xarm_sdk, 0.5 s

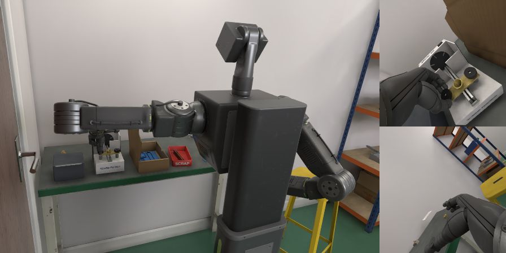R 288 -261 90, 96 28 5, 28 -96 4, 81, tips 13 -10 103, 18 89 104, 3 90 105, -11 90 102, -24 88 86. L 484 399 98, 0 -1 -100, -100 6 0, 21, tips 13 -22 104, 20 -56 106, 5 -55 105, -8 -34 55, -18 -32 49. Base. Camera -691 529 653, 85 -40 -34, -40 -91 8
right.set_servo_cartesian([288.5, -261.1, 89.7, 36.7, -86.1, 159.4])
right.set_gripper_position(850)
right.move_thumb(12.6, -10.4, 103.3)
right.move_index(17.7, 89.0, 104.3)
right.move_middle(3.3, 89.7, 105.3)
right.move_ring(-10.5, 89.9, 102.2)
right.move_little(-23.6, 87.9, 85.7)
left.set_servo_cartesian([484.3, 399.4, 98.4, -179.9, -0.3, -93.5])
left.set_gripper_position(217)
left.move_thumb(12.5, -22.3, 104.4)
left.move_index(19.8, -55.8, 105.6)
left.move_middle(4.8, -55.0, 105.2)
left.move_ring(-8.3, -33.9, 55.3)
left.move_little(-17.8, -32.4, 49.5)
base.move(0.0, 0.0, 0.0)

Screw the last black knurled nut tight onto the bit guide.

right.set_servo_cartesian([288.4, -261.0, 89.8, 37.0, -86.1, 159.1])
right.move_index(17.8, 89.0, 104.3)
right.move_ring(-10.6, 89.9, 102.2)
left.set_servo_cartesian([484.1, 398.4, 97.5, -180.2, -0.3, -126.4])
left.set_gripper_position(1)
left.move_thumb(15.8, -49.3, 93.8)
left.move_index(18.3, -42.5, 101.1)
left.move_middle(4.6, -42.4, 99.6)
left.move_ring(-8.3, -33.9, 52.3)
left.move_little(-17.4, -33.0, 48.2)
base.move(0.0, -0.1, 0.0)
